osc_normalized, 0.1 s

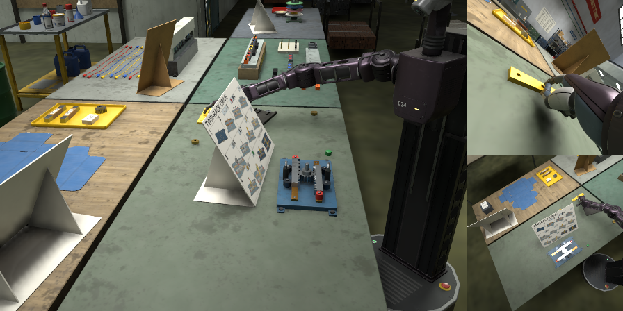R 503 -682 4, 10 -34 -93, 28 -89 36, 0, tips 28 65 79, 24 92 102, 5 33 53, -8 31 49, -18 32 46. Base. Camera 1433 825 739, -50 -73 -46, -82 57 -2

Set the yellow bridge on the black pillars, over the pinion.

[-0.001, -0.001, -0.022, 0.000, 0.000, 0.000, 1.00, 0.000, 0.000, 0.000, 0.000, 0.000, 0.000, 0.000, 0.000, 0.000, 0.000, 0.000, 0.000, 0.000, 0.000, 0.000, 0.000, 0.000, 0.000]
